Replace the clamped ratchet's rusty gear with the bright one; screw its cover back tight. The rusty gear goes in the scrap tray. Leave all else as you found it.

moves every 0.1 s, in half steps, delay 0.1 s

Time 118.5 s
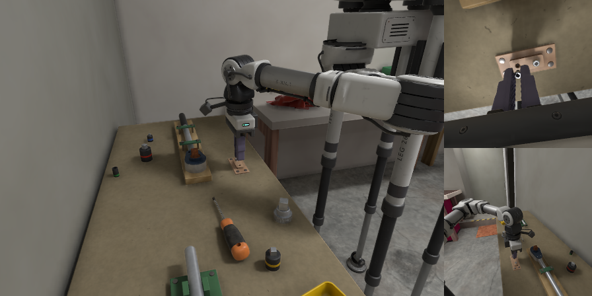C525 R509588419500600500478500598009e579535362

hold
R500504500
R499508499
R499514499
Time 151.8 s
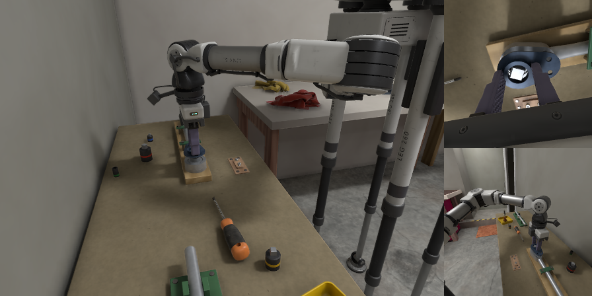C525 R479579413500600500478500597037e558520369

R501520499
R500516500
R500512500
R500508500
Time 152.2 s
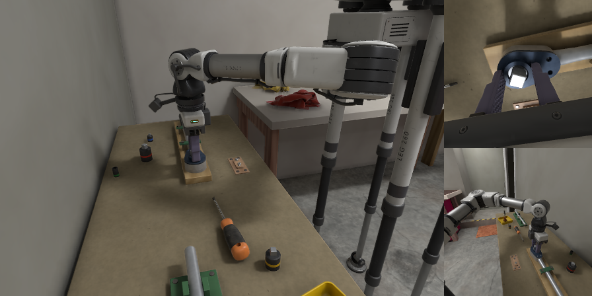C525 R479582413500600500478500597037e558522368

hold
hold
R500504500500500500512
hold
hold
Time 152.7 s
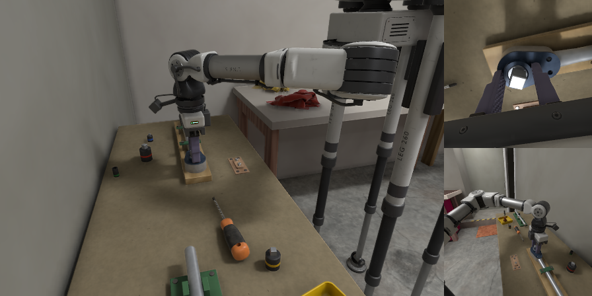C525 R479583413500600500478501597037e558522368

hold
R500494500
R500484500
R509464503500500500469
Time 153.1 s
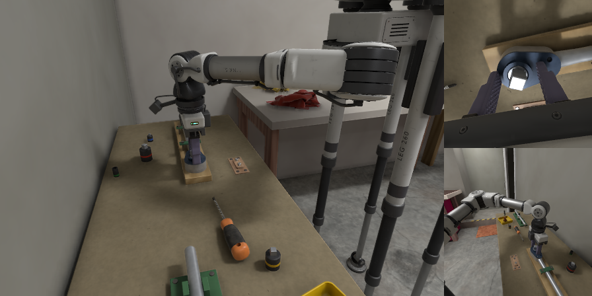C525 R479584413500600500478500597049e558522368

R521442510
R544440521
R571462533
R591488542
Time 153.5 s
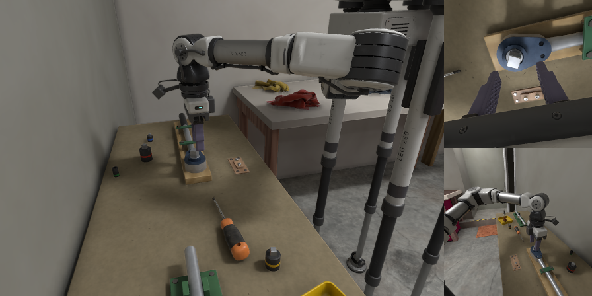C525 R483574415500600500478500597048e561517369

R597504544
R585526539
R565556531
R540568519
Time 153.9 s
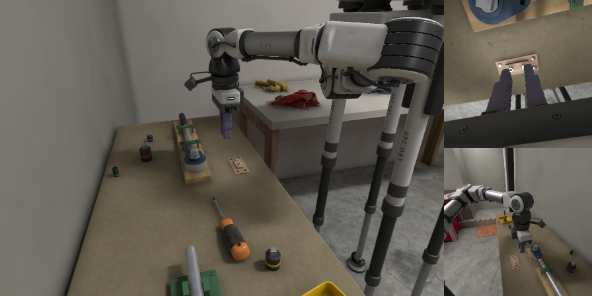C525 R502574423500600499478501597018e573514367

R518558510
R506534503
R501516501
hold
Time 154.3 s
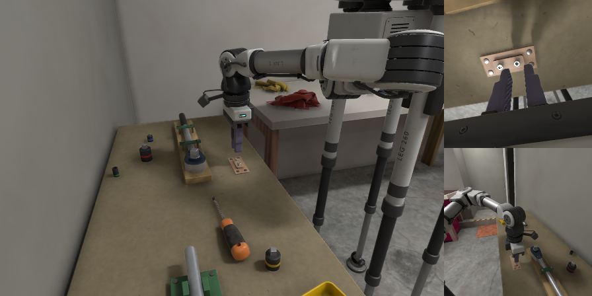C525 R507585426500600500478500597018e575519366

hold
hold
R499508499e497512497
R497516497
R497526497
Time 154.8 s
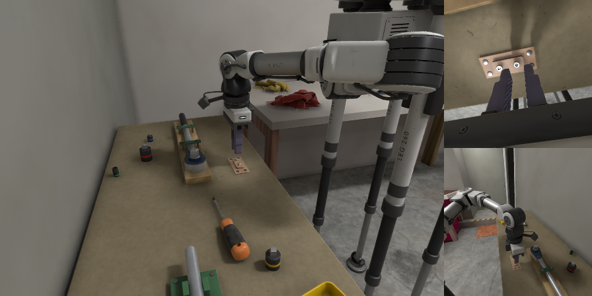C525 R507586426500600500478500597018e574520365

R497530497
R499526499
R500516500
R501506499
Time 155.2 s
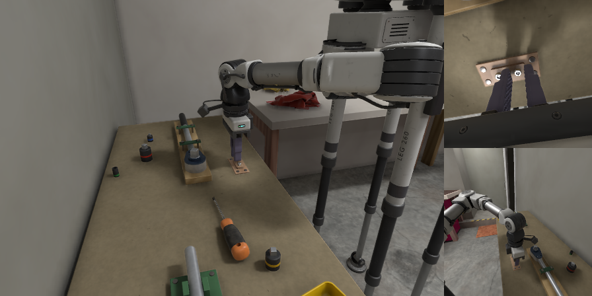C525 R507592425500600500478500597018e573522365

hold
R500500500
R500500500500500500490
hold
hold
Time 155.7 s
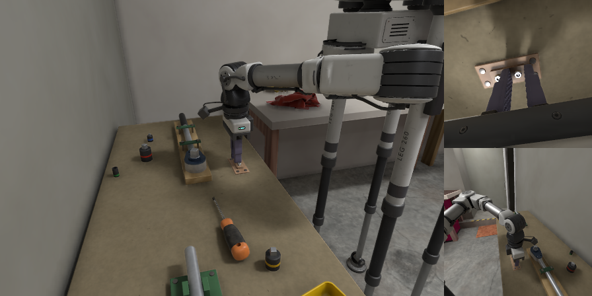C525 R507592425500600500478500597018e573523365

hold
R500500500500500500497
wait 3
R500492500
R500480500
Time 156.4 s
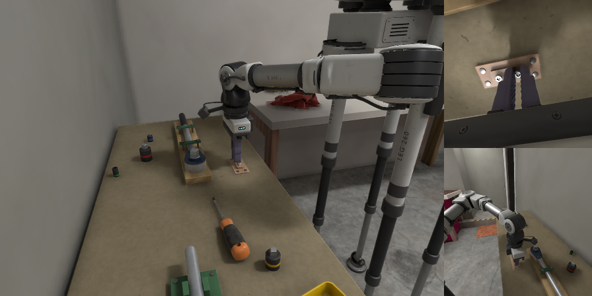C525 R507592425500600500478500597009e573523365

R500448500
R496418501
R477406500
R456416499
